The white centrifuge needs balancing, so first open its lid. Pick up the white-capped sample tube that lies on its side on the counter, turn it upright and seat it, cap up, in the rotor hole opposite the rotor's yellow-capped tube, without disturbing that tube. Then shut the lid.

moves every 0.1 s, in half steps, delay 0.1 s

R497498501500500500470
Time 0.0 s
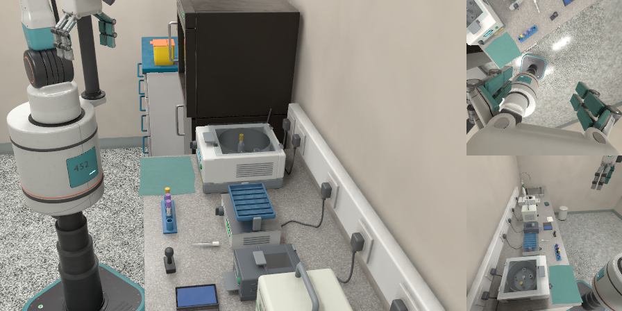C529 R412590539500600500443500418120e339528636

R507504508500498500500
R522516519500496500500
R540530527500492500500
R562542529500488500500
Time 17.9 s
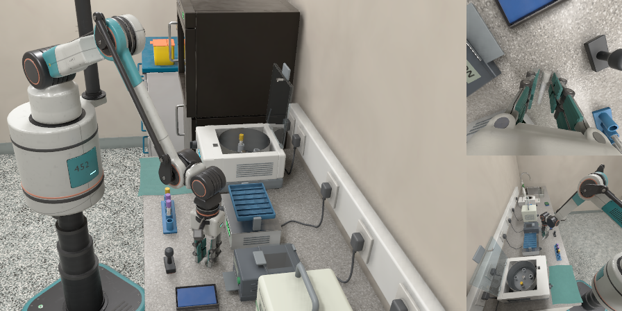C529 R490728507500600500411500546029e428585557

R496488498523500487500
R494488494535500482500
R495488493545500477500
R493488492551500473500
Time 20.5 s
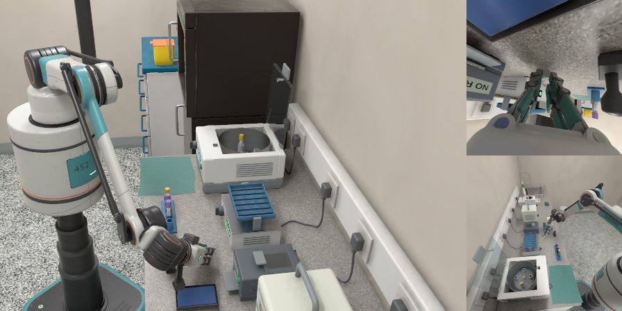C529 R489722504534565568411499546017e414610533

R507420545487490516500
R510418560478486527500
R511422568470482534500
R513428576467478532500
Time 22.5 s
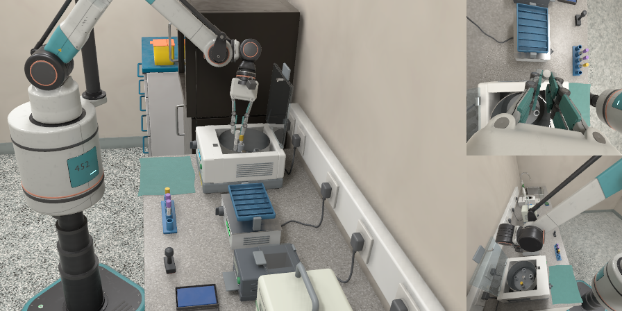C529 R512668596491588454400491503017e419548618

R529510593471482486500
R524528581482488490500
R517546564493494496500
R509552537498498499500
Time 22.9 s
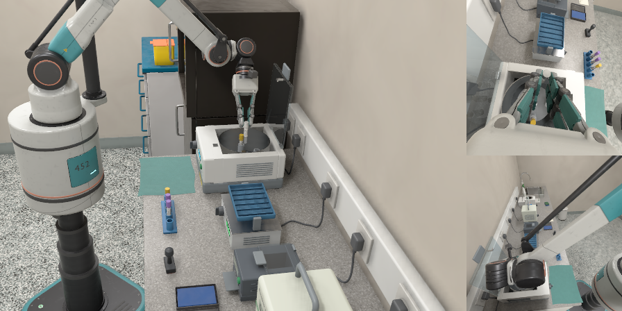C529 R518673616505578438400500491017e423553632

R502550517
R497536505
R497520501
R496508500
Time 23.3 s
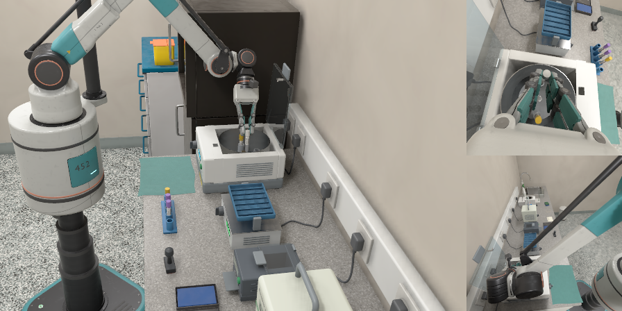C529 R519683620506578438400500491017e429560636

hold
hold
hold
R498502499
R497510501
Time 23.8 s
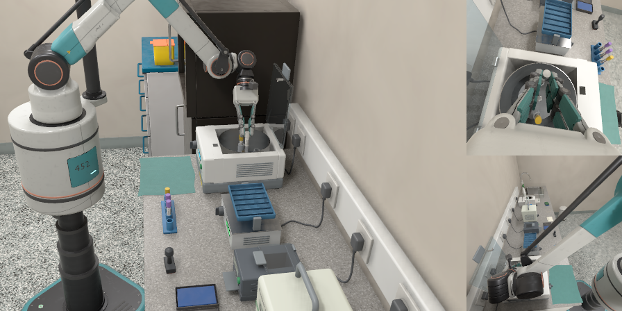C529 R519684620505578438400500491017e430561636

R497516501
R497518501
R497522501
R497524501
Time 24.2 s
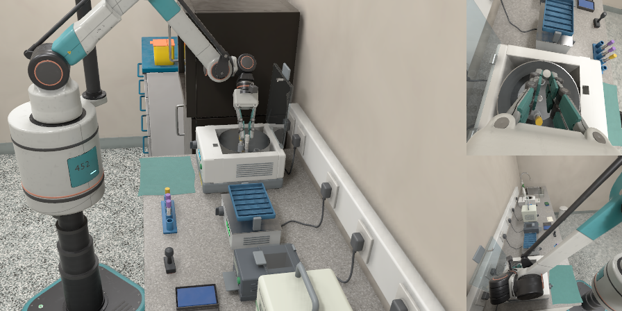C529 R519688620505578438400500491017e432563637

R497528501
R498532499
R497530501
R497524501
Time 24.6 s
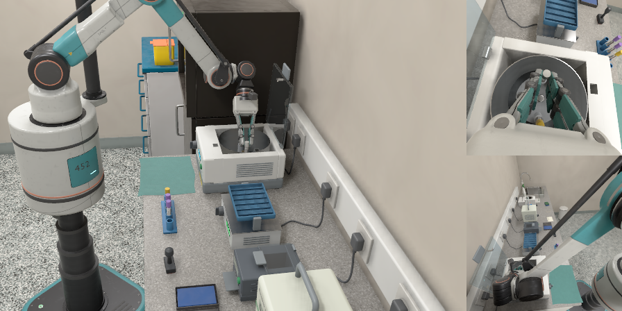C529 R519695620506578438400500491017e435567638

R496514500
R496508500
hold
hold
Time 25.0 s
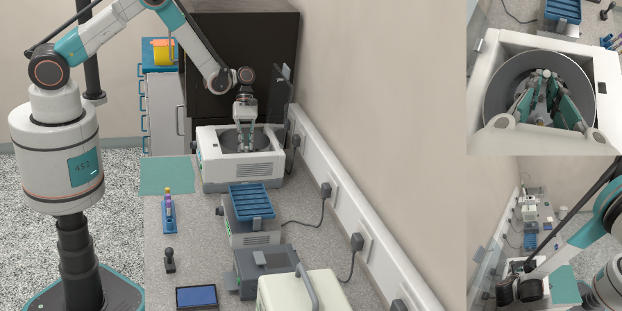C529 R519699620506578438400500491017e437570638

R498498499500500500512
hold
hold
hold
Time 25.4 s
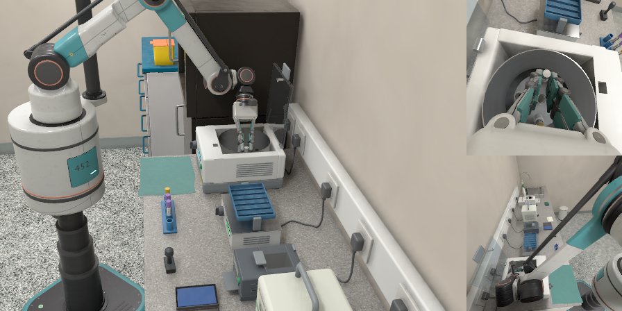C529 R519699620505578437400500491020e437571638

R496494500
R496484500504498502500
R496472500505492507500
R493454501507484515500
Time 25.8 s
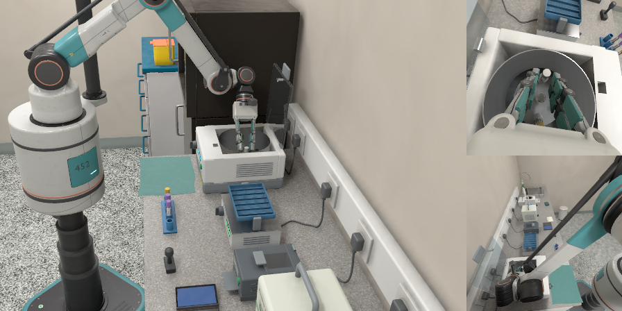C529 R519698620505579438400499490029e436570638

R487438502510476524500
R483422502514470528500
R482410504516466529500
R481402506515466527500
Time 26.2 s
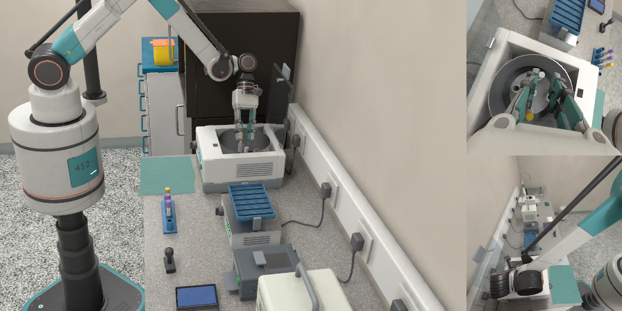C529 R517686621502584445405484473029e429559634

R483398507516468525500
R487396507516466525500
R493396508517464523540
R501398510518464521540
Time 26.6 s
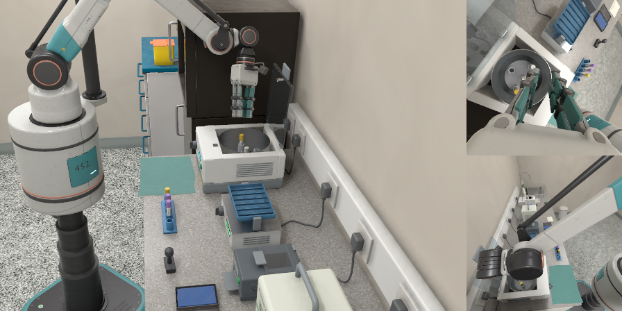C529 R514663622497590456421471446029e416547629

R509402509518462521540
R518408510518460521540
R526416512519460519532
R534428512523458517500
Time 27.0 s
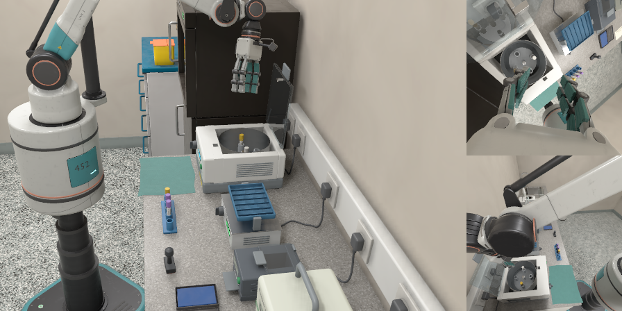C529 R516642625492594468446469422070e409542626

R542442511524458515500
R546456512523458512500
R551468512524456511500
R552478510523456508500
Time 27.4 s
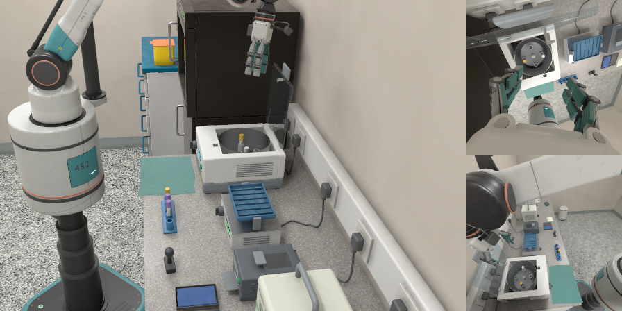C529 R526629628488598481478479405090e414545624

R548486508523458508500
R545494509519464506500
R544498508515472501500
R539498508509484500500
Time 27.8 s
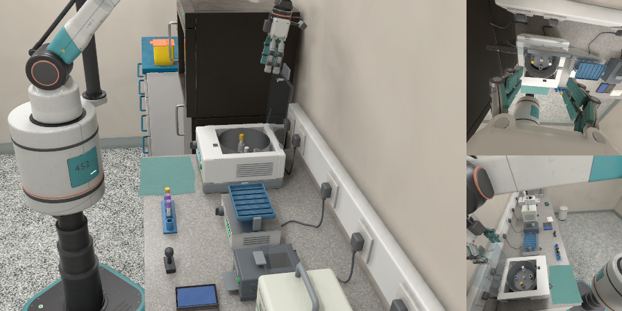C529 R537626630485599494510496401090e425553623

R535496508504494500500
R525498504
R515498501
R504496500
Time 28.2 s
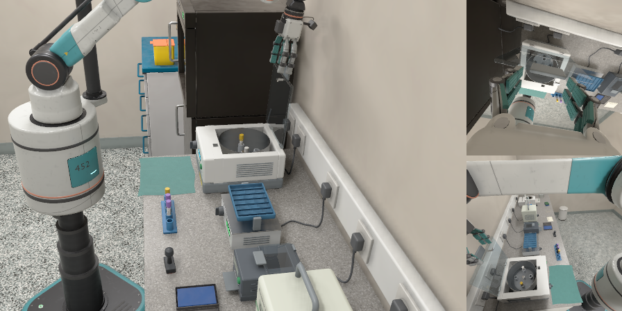C529 R546626632484599497518500402090e433562623

hold
hold
hold
R498498499500500500477
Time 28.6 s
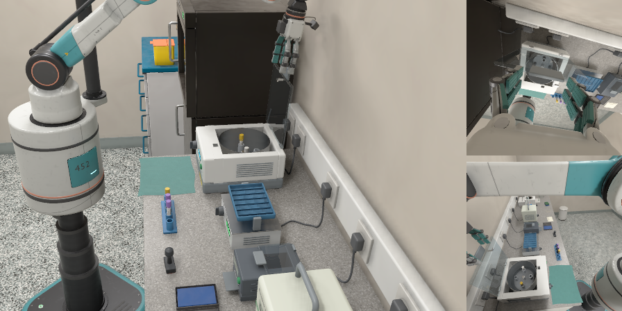C529 R547626632485599497518500402090e434563623

hold
hold
hold
R492496502
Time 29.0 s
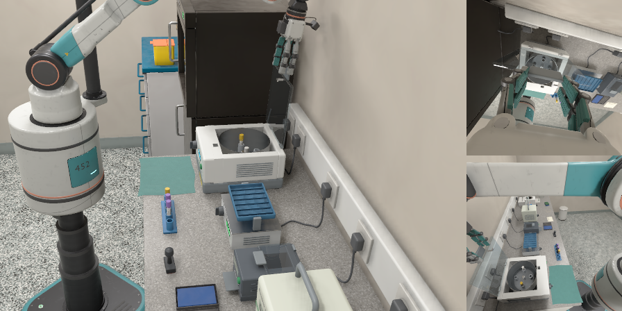C529 R547626631485599497518500402070e434563623

R474496497501500498500
R449496493501500498496
R421502486501500498500
R402508483500500496500
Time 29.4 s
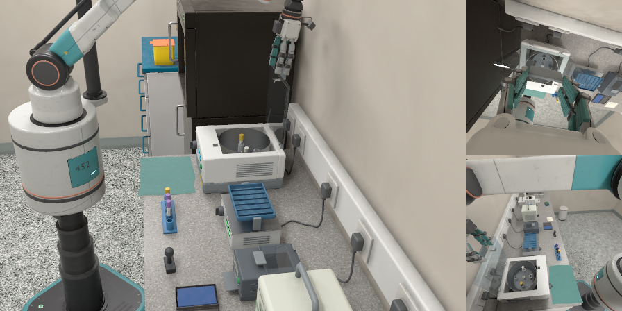C529 R542626631486599498518500402070e429557622

R396518482
R396526482501500498500
R402534483501500498500
R404542484501500498500
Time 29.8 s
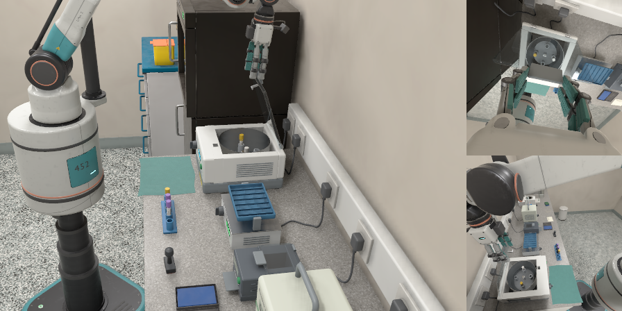C529 R520630627490599498518500402070e409541620

R408552484501500498500
R412560486
R418566487501500498500
R425572487
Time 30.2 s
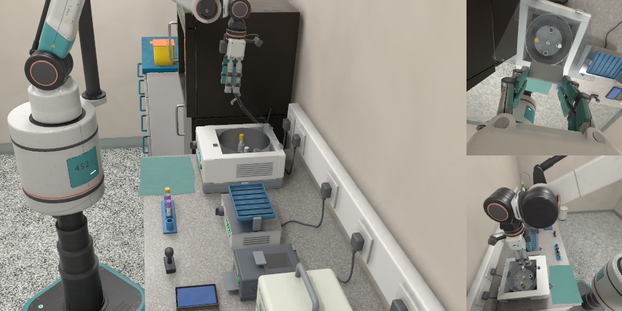C529 R501643623492600499518500402070e395534618

R433578489501500498500
R440582490501500498506
R450584491501500498500
R458582493499500497490
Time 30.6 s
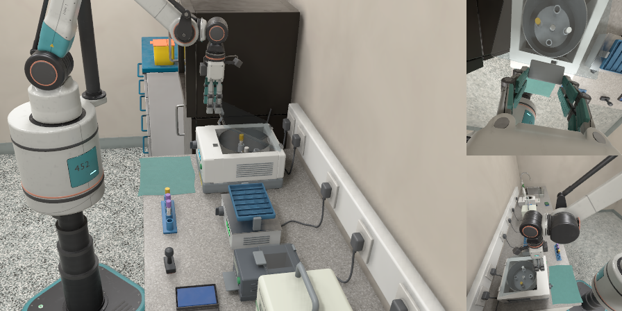C529 R487662620496600500518500402070e393533617

R469574494
R475564496500500500500
R481550497500500500500
R485540499500500500500
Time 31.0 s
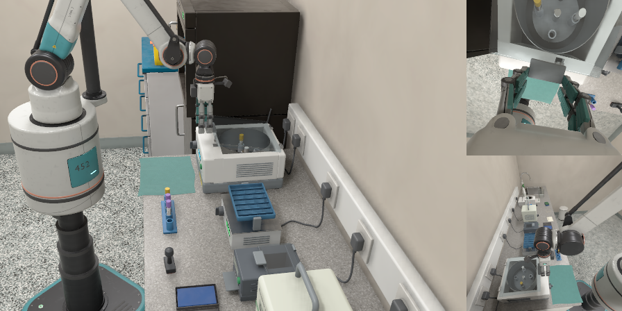C529 R481679619499600500518500402070e401536617

R488534498
R489530499
R489526499500500504500
R491526500
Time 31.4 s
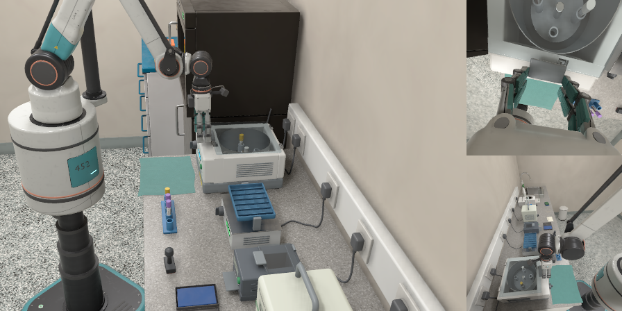C529 R480687619502600500518500402070e406539617

R492518498
R494512499
R494510499
hold
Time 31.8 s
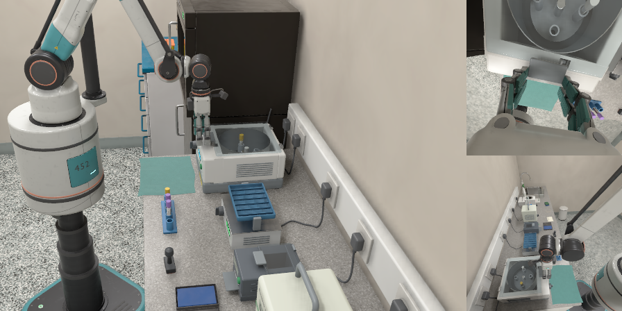C529 R479689619502600500518500402070e408540617

hold
R496506500
R496502500
R496500500
R498498499501500503518
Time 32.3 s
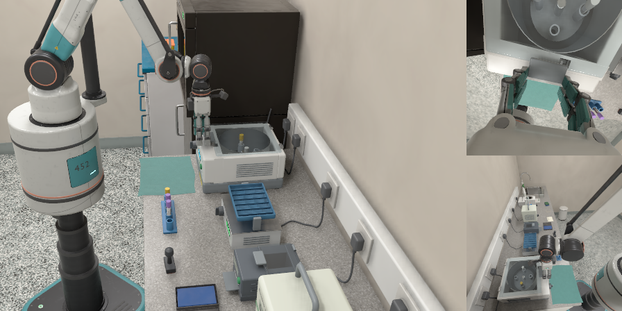C529 R479689619501600500518500402070e408540617

R498496499
hold
hold
hold
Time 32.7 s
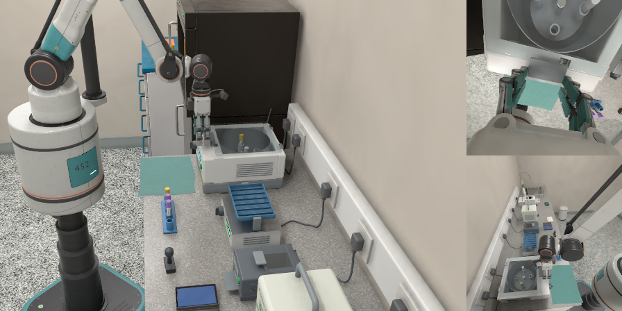C529 R479689619501600500518500402082e408541617

hold
R497496501
R497486501
R497472501
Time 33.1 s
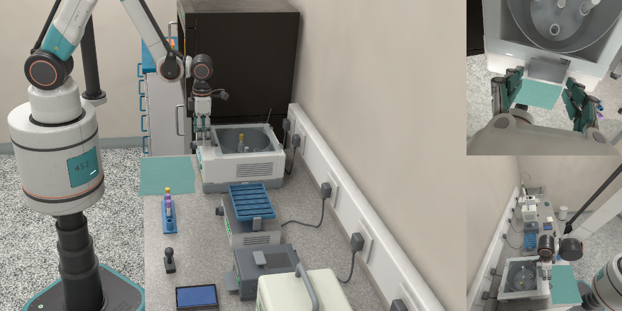C529 R479689619500600500518500402088e409541617

R496454500
R496438498500500500532
R496430498
R496430498
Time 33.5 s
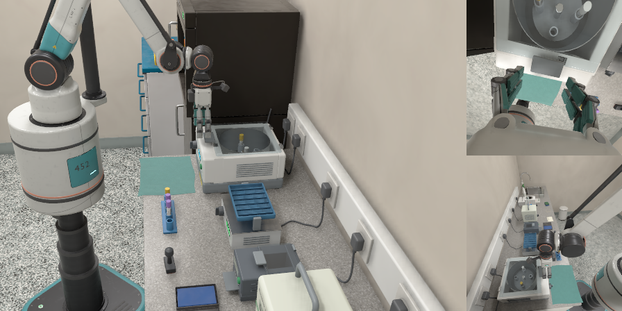C529 R479680619500600500518500402088e401536617

R497442501
R497458501
R498478499
R498492499
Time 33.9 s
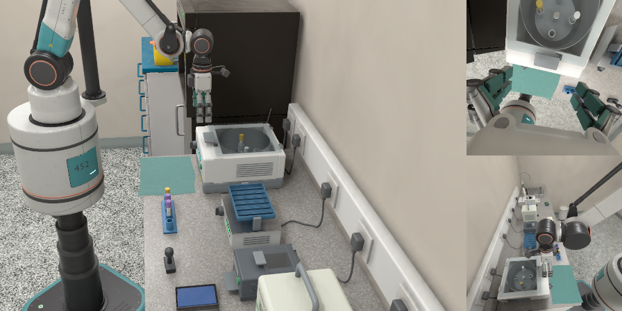C529 R479668619500600500518500402120e390532617

hold
hold
hold
hold
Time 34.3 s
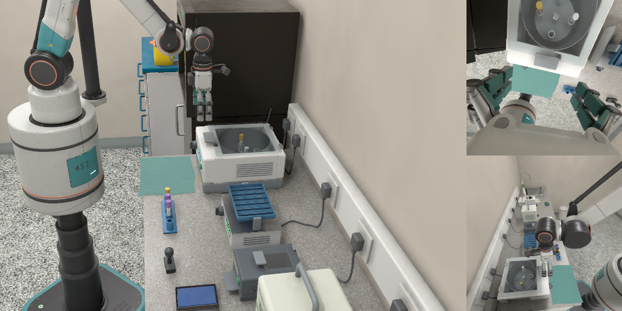C529 R480667619500600500518500402120e390532617

hold
hold
hold
hold
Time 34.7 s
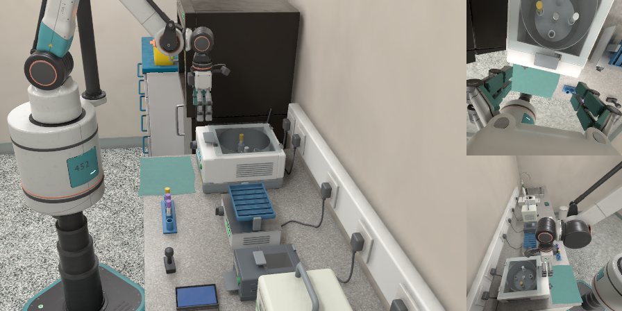C529 R479667619500600500518500402120e390532617

hold
hold
hold
hold
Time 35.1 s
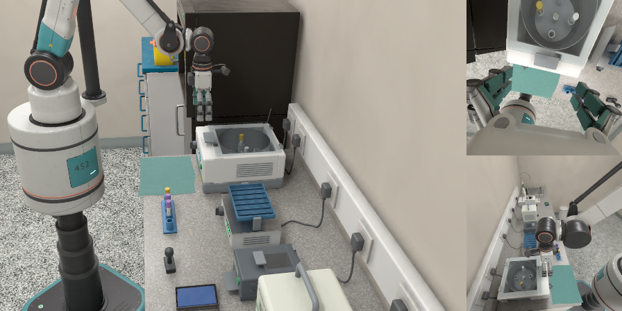C529 R479667619500600500518500402120e390532617

done
